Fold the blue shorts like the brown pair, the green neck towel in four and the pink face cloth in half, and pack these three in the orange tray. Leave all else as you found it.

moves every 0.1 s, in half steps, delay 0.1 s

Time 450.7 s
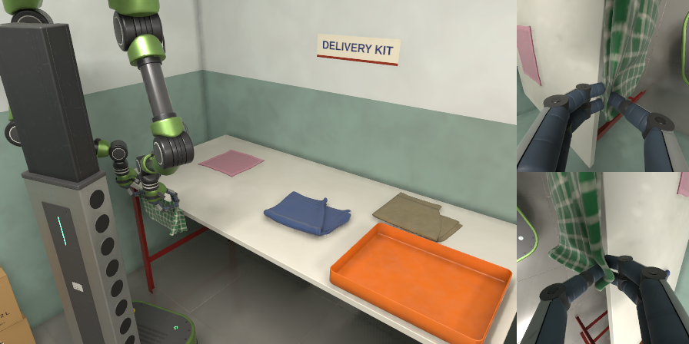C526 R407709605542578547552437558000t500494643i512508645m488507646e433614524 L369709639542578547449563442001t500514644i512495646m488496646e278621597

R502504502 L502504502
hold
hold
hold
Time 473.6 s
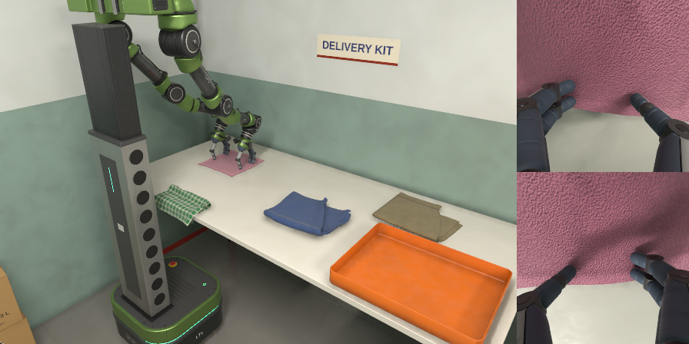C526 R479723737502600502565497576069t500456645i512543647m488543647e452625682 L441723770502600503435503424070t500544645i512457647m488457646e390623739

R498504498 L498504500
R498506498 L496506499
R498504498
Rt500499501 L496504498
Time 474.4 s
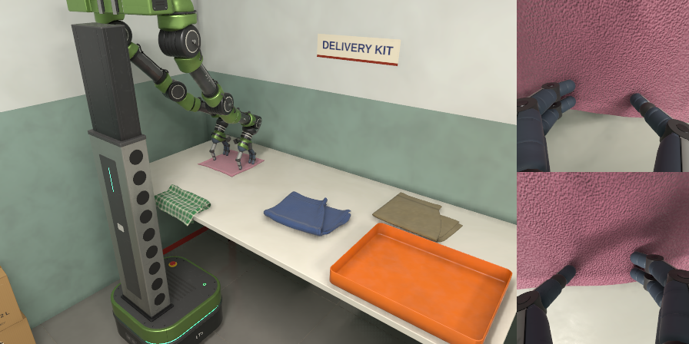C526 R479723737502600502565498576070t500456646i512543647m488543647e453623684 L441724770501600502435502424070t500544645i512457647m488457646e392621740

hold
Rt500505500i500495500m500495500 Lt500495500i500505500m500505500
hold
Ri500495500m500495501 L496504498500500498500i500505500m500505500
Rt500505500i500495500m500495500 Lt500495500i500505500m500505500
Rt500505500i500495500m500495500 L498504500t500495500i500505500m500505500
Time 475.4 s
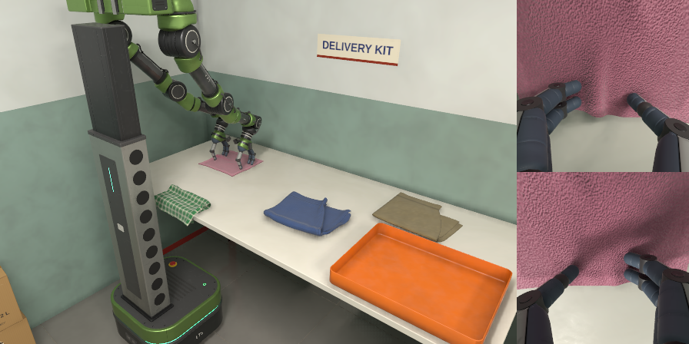C526 R479723737501600502565498576057t500460645i512534647m488534646e453623684 L441724770502600501435502424057t500540645i512465647m488465646e392621740

R498504498t500505500i500495500m500495500 Lt500495500i500505500m500505500
Ri500495500m500495500 L496506498t500495500i500505500m500505500
Rt500505500i500495500m500495500 Lt500495500i500505500m500505500
Rt500505500i500495500m500495500 L496504498i500505500m500505500
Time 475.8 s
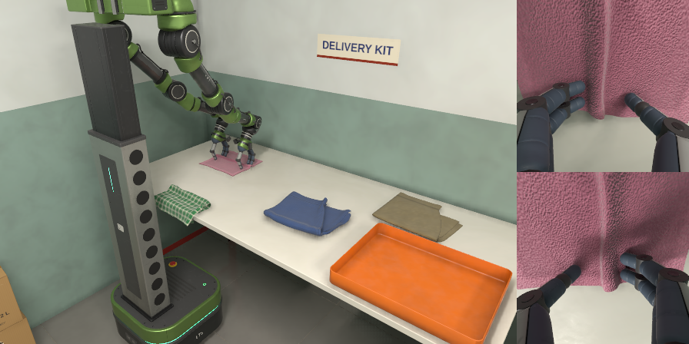C526 R479723737501600502565498576049t500463645i512530647m488529647e453623684 L441724770502600502435502424049t500536645i512470647m488470647e392621740

Ri500495500m500495500 Lt500495500i500505500m500505500
Rt500505500i500495500m500495500 Li500505500m500505500
Ri500495500m500495500 Lt500496500i500505500m500505500
Rt500505500i500495500m500495500 Lt500496500i500505500m500505500
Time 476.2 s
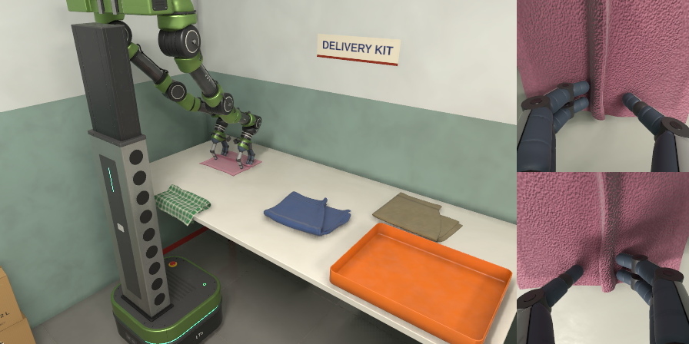C526 R479723737502600502565497576041t500466645i512524647m488524646e453623684 L441724770502600502435502424041t500533645i512475647m488475646e391621740

Ri500495500m500495500 Lt500496500i500505500m500505500
Rt500505500i500495500m500495500 Lt500496500i500505500m500505500
Ri500495500m500495500 Lt500496500i500505500m500505500
Rt500504500i500495500m500495500 Lt500496500i500505500m500505500
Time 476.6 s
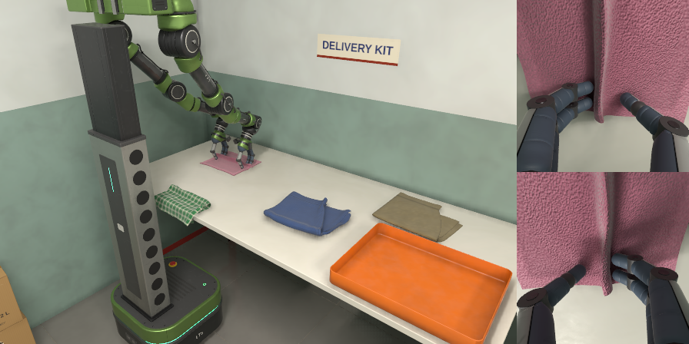C526 R479723737502600502565497576032t500470645i512519647m488519647e453623684 L441724770502600502435503424033t500530645i512480647m488480646e391621740

R499504496t500504500i500495500m500495500 Lt500496500i500505500m500505500
Rt500504500i500495500m500495500 Lt500496500i500505500m500505500
Rt500504500i500495500m500495500 Lt500496500i500505500m500505500
Rt500504500i500495500m500495500 Lt500496500i500505500m500505500
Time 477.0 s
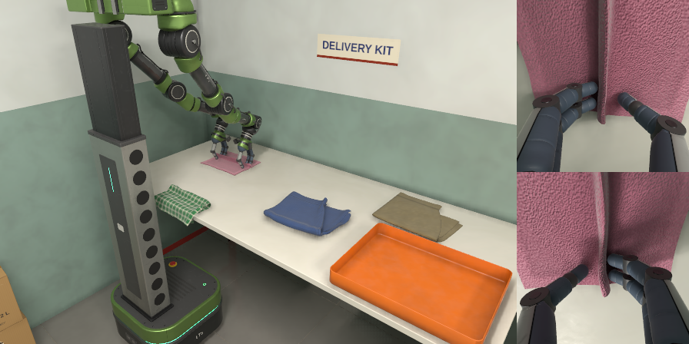C526 R479723737502600502565497576023t500473645i512514647m488514647e453624684 L441724770502600502435503424025t500527645i512485647m488485646e391621740

Rt500504500i500495500m500495500 Lt500496500i500505500m500505500
Rt500504500i500495500m500495500 Li500505500m500505500
Rt500504500i500495500m500495500 Lt500496501i500505500m500505500
Rt500504501i500494500m500495500 Li500505500m500505500
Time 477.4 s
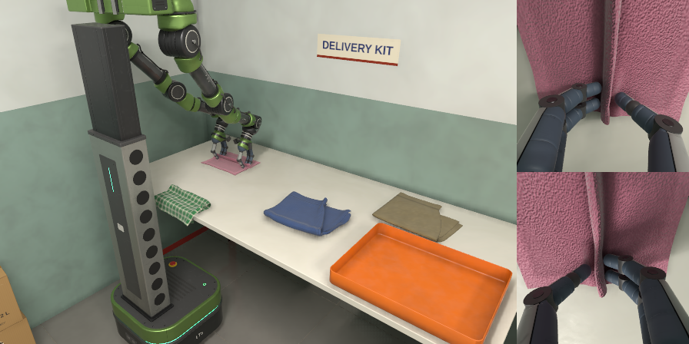C526 R479723737502600502565497576015t500477645i512509647m488509647e453624684 L441724770502600502435503424016t500524645i512490647m488490647e391621740

Rt500504501i500494500m500494500 Lt500496500i500505500m500505500
Rt500505500i500494499m500494499 Lt500495500i500506500m500505500
Rt500506498i500494498m500494498 L496506498t500494500i500506500m500506500
Rt500517493i500486493m500486493
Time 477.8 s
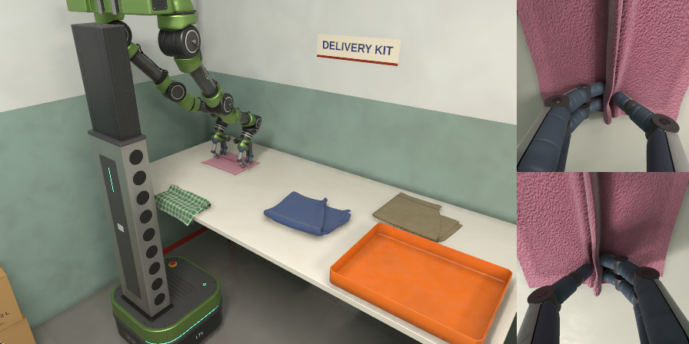C526 R479723737502600502565497576009t500479646i512505648m488505648e453624684 L441723770502600502435503424009t500521646i512494647m488494647e391621740

Rt500526488i500480489m500480489 Lt500494498i500507497m500506497
Rt500526487i500479488m500479488 L495506495t500482493i500515493m500515493
L495504495t500473487i500522488m500521488
Rt500524488 Lt500472486i500523487m500522488
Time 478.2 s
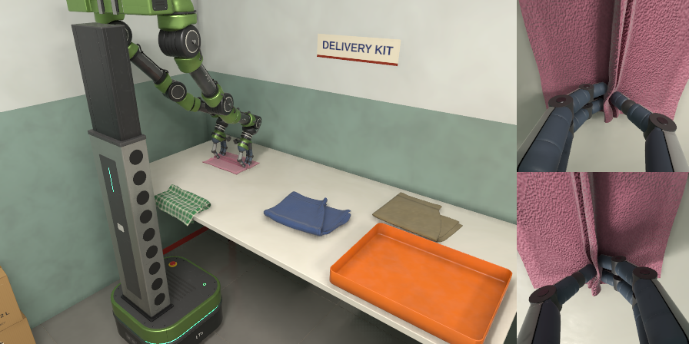C526 R479724737502600502565497576001t500484644i512502646m488503646e453624684 L441723770502600502435503424003t500518645i512498647m488497647e392621740

hold
Lm500521488
L495504495
R499506496
hold
R497504496
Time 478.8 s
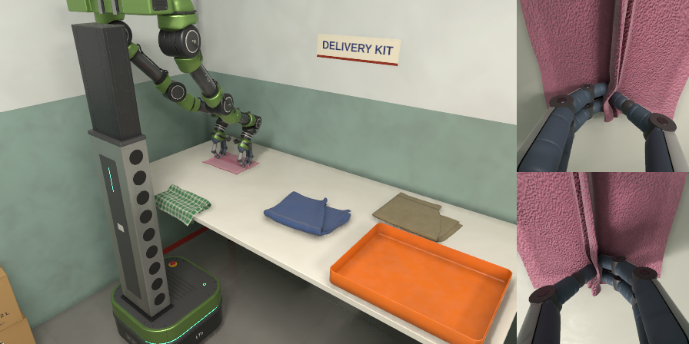C526 R479724737502600502565497576001t500484644i512501646m488502646e453624684 L441723770502600502435503424002t500517645i512498647m488498647e391622740

hold
hold
hold
hold
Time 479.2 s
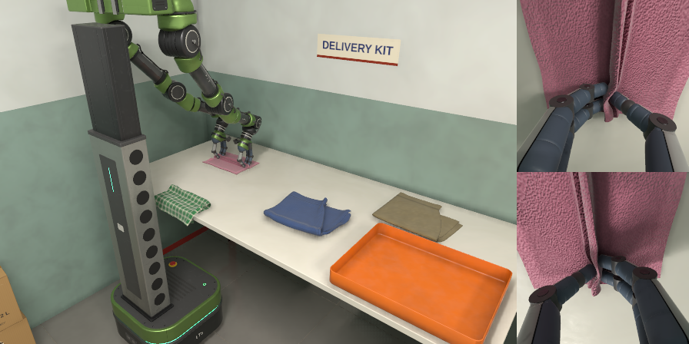C526 R479724737502600502565497576001t500484644i512501646m488502646e453624684 L441723770502600502435503424002t500517645i512498647m488498647e391622740

L494506497
L494504497
hold
R499506496
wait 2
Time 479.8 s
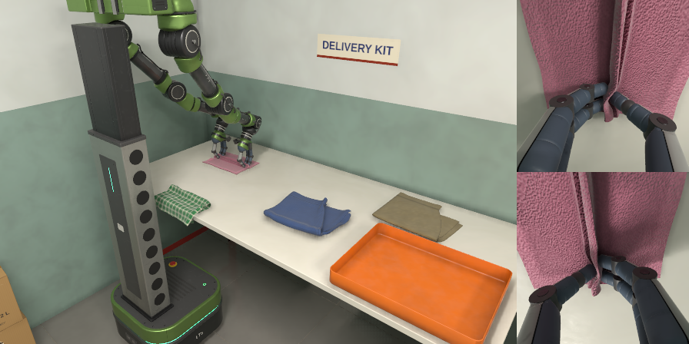C526 R479724737502600502565497576001t500484644i512501646m488502646e453623684 L441723770502600502435503424002t500518645i512498647m488498647e391622740

R497504494
hold
hold
hold
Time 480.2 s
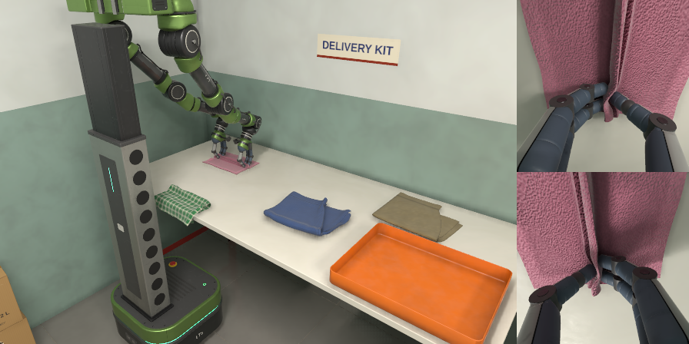C526 R479724737502600502565497576001t500484644i512501646m488502646e453624684 L441723770502600502435503424002t500518645i512498647m488498647e391621740

hold
hold
R499506496
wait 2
R497504496
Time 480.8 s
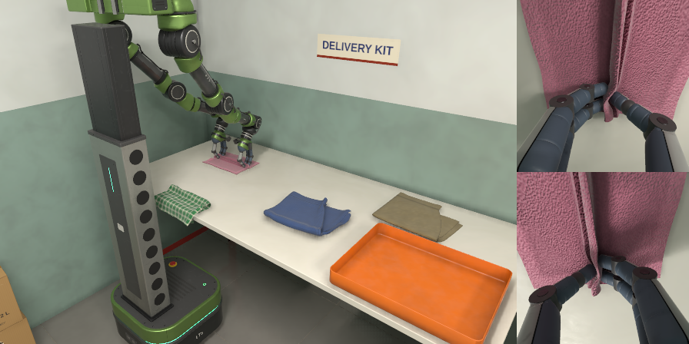C526 R479724737502600502565497576001t500484644i512501646m488502646e453623684 L441723770502600502435503424002t500517645i512498647m488498647e391622740

L494506497
hold
hold
hold
R499498496500500498500 L494500497502500498500
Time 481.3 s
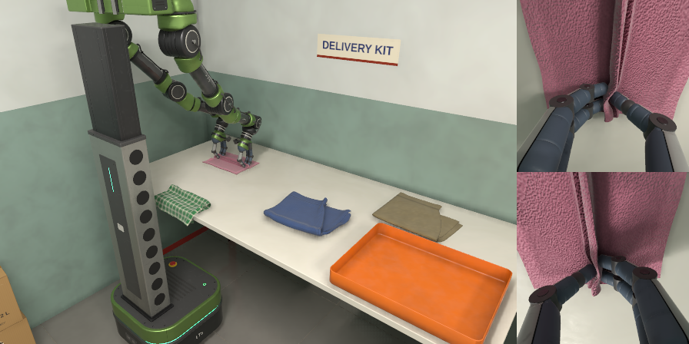C526 R479724737502600502565497576001t500484644i512501646m488502646e453623684 L441723770502600502435503424002t500518645i512498647m488498646e392621740

R499492494502500496500 L495492495504500497500
R497480494507500493500 L493480495509500495500
R497468494511498489500 L493468495511500491500
R495456493516498486500 L493456495516500488500
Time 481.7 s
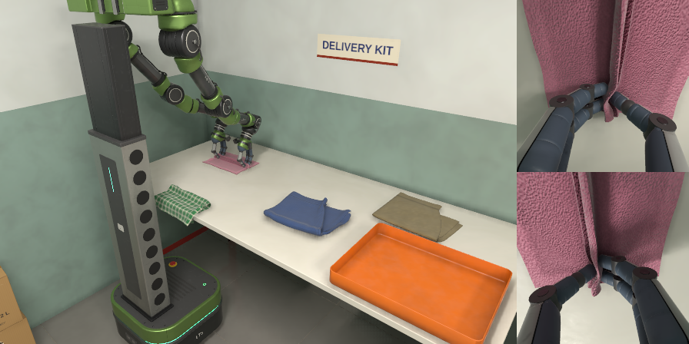C526 R479723737504600504565495576001t500484644i512501646m488502646e451627681 L441723770504600504435505424002t500517645i512498647m488498647e387626737

R495448491518500484500 L493448493518500484500
R493444491520500482500 L491446493520500482500
R493444491520500482500 L491444493520500482500
R493446491520500482500 L491446493520500482500
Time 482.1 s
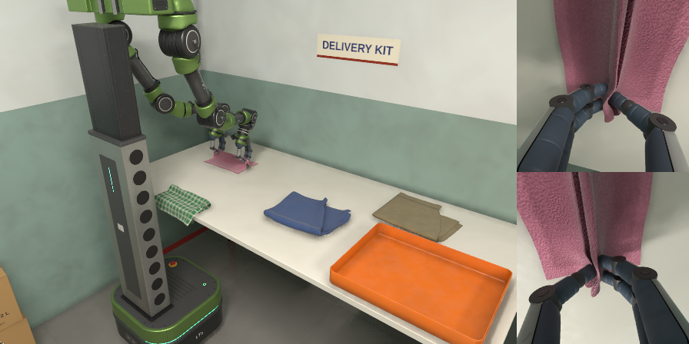C526 R478714737512598514564482575001t500484644i512502646m488503646e444635668 L440715769512598514436518425002t500517645i512498647m488498647e376634728

R491448489520500482500 L489446491522500483500
R490448487521500480500 L488448486522500483500t500474487
R486448484523500481500 L486448484523500481500
R486452482520500482500 L486452484520500482500
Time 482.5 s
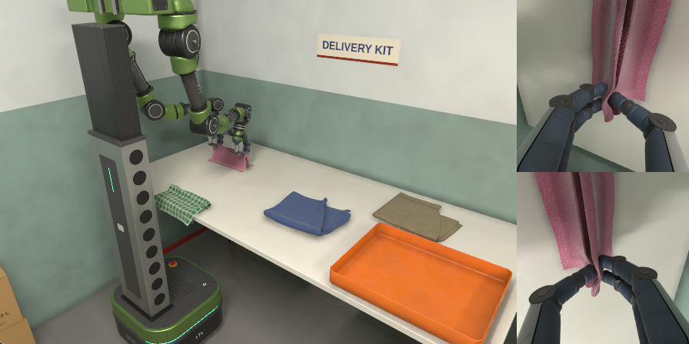C526 R477705735522594525561467572001t500484643i512502646m488503646e437640657 L439705768522594526439534429002t500517644i512498647m488498647e365639720

R488460482518500484500 L486460484518500484500
R490468487514500488500 L489470489514500488500
R493478491509500491500 L491478493509500491500
R497486496 L495486495
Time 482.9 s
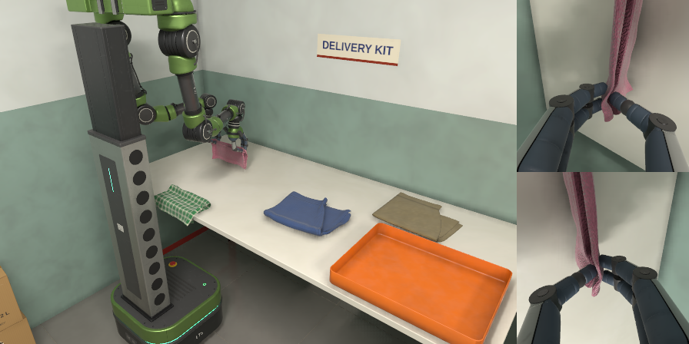C526 R475698733531588535558453567001t500485643i512502646m488503647e432642647 L437698766530588536443547433002t500516644i512498647m488497647e356642714

R499494496
R498498498502500498500 L498498498502500500500
hold
hold
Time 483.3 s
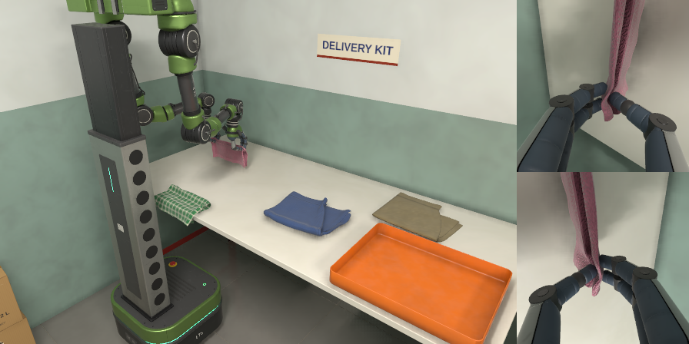C526 R475696733532587537557451566001t500485643i512502646m488503647e431643645 L437696765532587538444549434002t500516644i512497647m488497647e354642712

hold
hold
R500496498 L500496500
R500484498e501484504 L500484500e502484502
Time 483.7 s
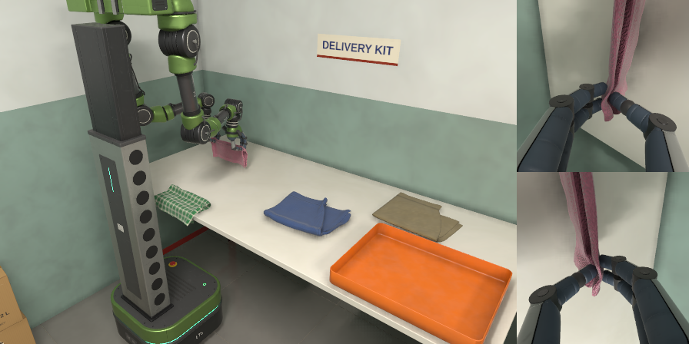C526 R475696733533587538557450565001t500485643i512502646m488503647e430643644 L437696765532587538444550434002t500516644i512497647m488497647e354642712

R500464498e501466504 L500464500e502466502
R500446498e501450504 L498446500e502450502
R498434498e501446504 L498434500e502446502
R498438498e501446504 L498438500e502446502
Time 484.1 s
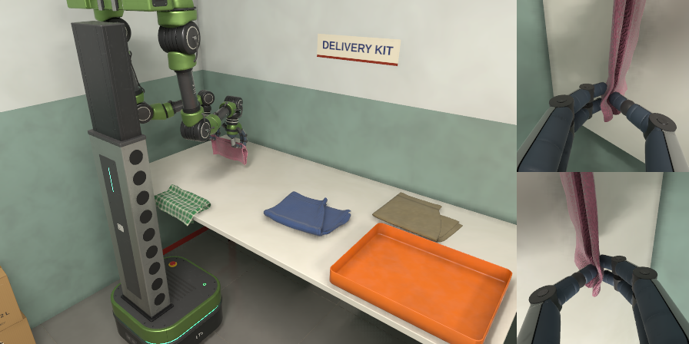C526 R475691733533587538557450565001t500485643i512502646m488503647e430638644 L437691765532587538444550434002t500516644i512497647m488497647e354638712

R498444498e501446504 L498444500e502446502
R500452498e501446504 L498452500e502446502
R500464500e501448504 L498464500e500450500
hold
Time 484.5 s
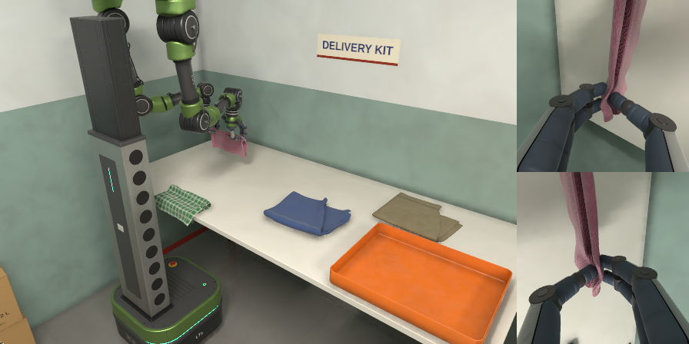C526 R475681733533587538557450565001t500485643i512502646m488503647e431629644 L437681765532587538444550434002t500516644i512497647m488497647e354629712

hold
hold
hold
hold
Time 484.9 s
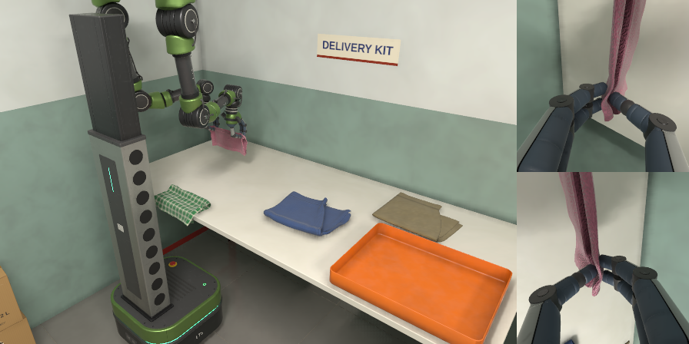C526 R475679733533587538557450566001t500485643i512502646m488503647e431625645 L437679765532587538444550434002t500516644i512497647m488497647e354625712

hold
hold
hold
hold
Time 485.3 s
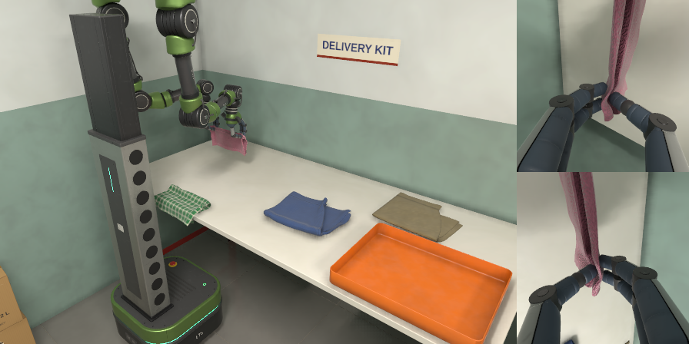C526 R475679733533587538557450566001t500485643i512502646m488503647e431625645 L437679765532587538444550434002t500516644i512497647m488497647e354625712

hold
hold
hold
B498497500
B494492500
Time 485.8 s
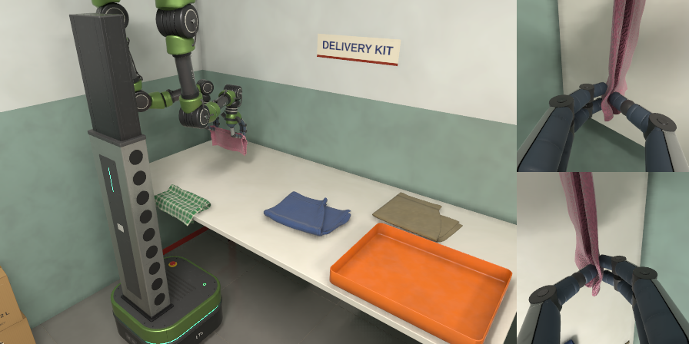C526 R475679733533587538557450566001t500485643i512502646m488503647e431625645 L437679765532587538444550434002t500516644i512497647m488497647e354625712

B489485499
B484479499
B479473499
B475467499
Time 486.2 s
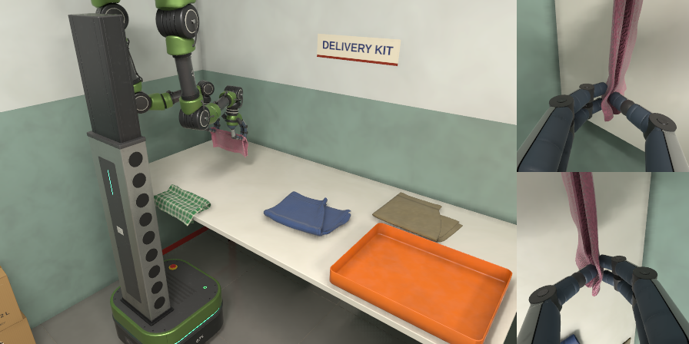C526 R477679725533587538557450566001t500485643i512502646m488503647e432625638 L439679758532587538444550434002t500516644i512497647m488497647e355625706

B471461498
B468456498
B464452498
B461449498
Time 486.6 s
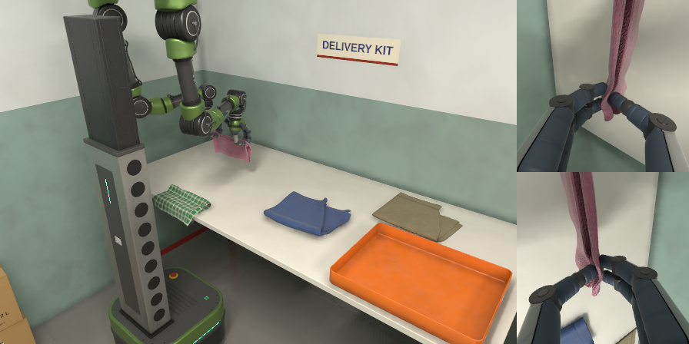C526 R481679704533587538557450565001t500485643i512502646m488503647e436625619 L444679737532587538443550434002t500516644i512497647m488497647e360625687

B459446498
B457443498
B456441498
B455439498
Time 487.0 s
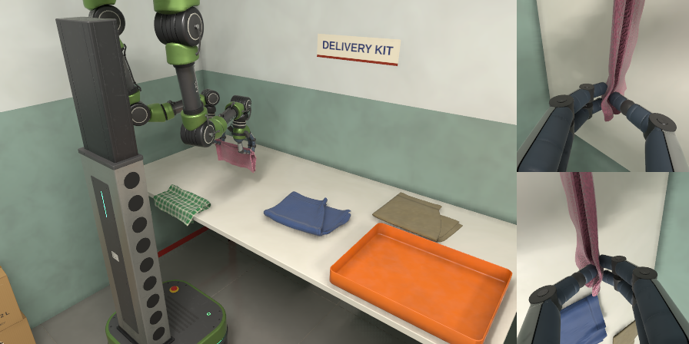C526 R488679676533587537557450565001t500485643i512502646m488503647e441625592 L450679709533587538443550435002t500516644i512497647m488497647e366625660

B455439498
B455440497
B455441497
B457443498
